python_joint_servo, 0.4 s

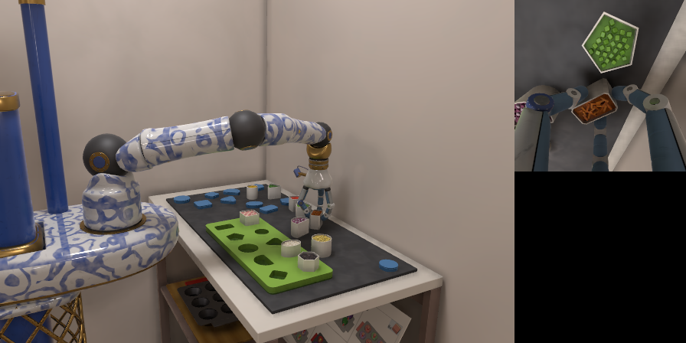R joints -150 -77 -111 62 -69 77 44, 665 -17 48, 1 0 -100, 96 -28 1, 36, tips 0 -27 147, 22 13 147, -22 13 147. Torso joints 582. Base. Camera -84 -1091 542, 43 86 -27, 89 -45 0
arm.servo_j([-2.622, -1.345, -1.944, 1.088, -1.198, 1.351, 0.773])
arm.gripper.move(0.036)
arm.move_thumb(0.000, -0.027, 0.147)
arm.move_index(0.022, 0.013, 0.147)
arm.move_middle(-0.022, 0.013, 0.147)
torso.move(0.582)
base.move(0.000, 0.000, 0.000)

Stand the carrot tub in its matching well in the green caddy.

arm.servo_j([-2.594, -1.294, -1.927, 1.150, -1.175, 1.369, 0.832])
arm.gripper.move(0.018)
arm.move_thumb(0.000, -0.020, 0.144)
arm.move_index(0.014, 0.008, 0.144)
arm.move_middle(-0.015, 0.008, 0.143)
